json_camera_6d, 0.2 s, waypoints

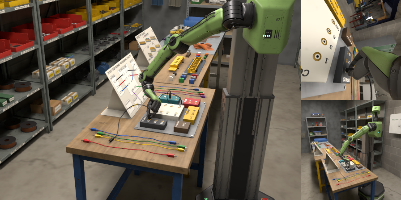R -3 82 1879, -35 92 -16, 77 18 -61, 0, tips 12 39 123, 15 60 126, 7 45 62, -10 43 56. Base. Camera 1676, 1 -92 -40
{"arm": {"position": [-0.003, 0.082, 1.879], "rotation": [0.535, 0.338, 0.774, 0.770, 0.181, -0.612], "gripper": 0.000, "thumb": [0.012, 0.039, 0.123], "index": [0.015, 0.060, 0.126], "middle": [0.007, 0.045, 0.062], "ring": [-0.010, 0.043, 0.056]}, "base": [0.000, 0.000, 0.000]}

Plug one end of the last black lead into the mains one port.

{"arm": {"position": [-0.003, 0.084, 1.881], "rotation": [0.542, 0.340, 0.768, 0.762, 0.186, -0.620], "gripper": 0.000, "thumb": [0.019, 0.068, 0.109], "index": [0.023, 0.026, 0.109], "middle": [0.007, 0.045, 0.063], "ring": [-0.010, 0.043, 0.056]}, "base": [0.000, 0.000, -0.001]}
